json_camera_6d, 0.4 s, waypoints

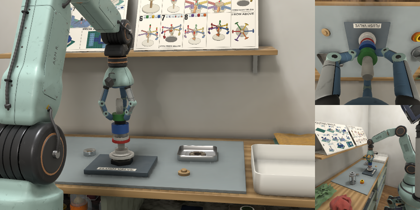R -116 30 1220, 2 98 20, -76 -12 64, 41, tips 0 -28 146, 24 14 146, -25 14 146. Base. Camera 450, -3 -98 -20
{"arm": {"position": [-0.116, 0.030, 1.220], "rotation": [-0.654, 0.168, -0.737, -0.756, -0.116, 0.645], "gripper": 0.041, "thumb": [0.000, -0.028, 0.146], "index": [0.024, 0.014, 0.146], "middle": [-0.025, 0.014, 0.146]}, "base": [0.000, 0.000, 0.000]}

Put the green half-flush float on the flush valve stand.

{"arm": {"position": [-0.115, 0.057, 1.225], "rotation": [-0.655, 0.166, -0.738, -0.756, -0.114, 0.645], "gripper": 0.026, "thumb": [0.000, -0.005, 0.136], "index": [-0.004, -0.003, 0.129], "middle": [0.004, -0.002, 0.130]}, "base": [0.000, 0.000, 0.000]}
